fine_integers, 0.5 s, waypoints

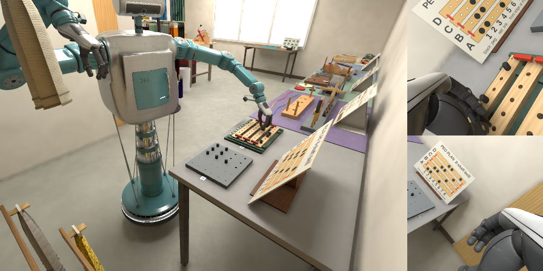R 356 -330 432, 0 0 -100, 95 30 0, 33, tips 15 23 124, 24 71 125, 6 70 125. L 540 472 56, 0 0 -100, -99 16 0, 7, tips 15 -35 124, 24 -56 125, 6 -56 125. Base. Camera 1042 -541 595, -60 62 -50, 70 71 4
35644,-32986,43247,18622,25296,26,3281,1474,2275,12444,2382,7067,12510,612,7047,12518,54028,47215,5630,-20329,23900,-36,654,1502,-3484,12388,2380,-5649,12489,643,-5627,12542,0,0,0

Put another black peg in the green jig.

35635,-32988,43248,18625,25277,34,3270,1483,2254,12446,2384,7062,12512,614,7042,12521,54007,47335,4515,-20205,23754,-93,0,1590,-4576,12028,2278,-5226,12349,597,-5131,12328,13,26,-1
